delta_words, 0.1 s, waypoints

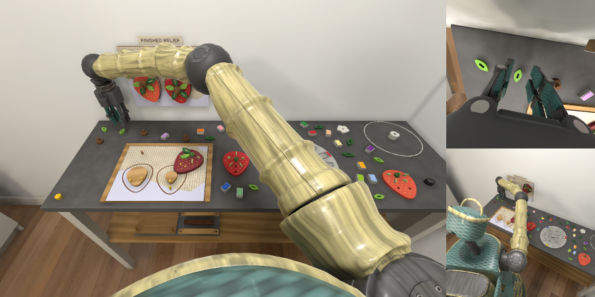R -444 551 708, 1 100 0, 99 -1 -15, 35. Base. Head -22 46. Camera 610, 0 72 69, 100 0 0

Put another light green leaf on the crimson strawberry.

R left 1 down 31 tipaway 0 E505500
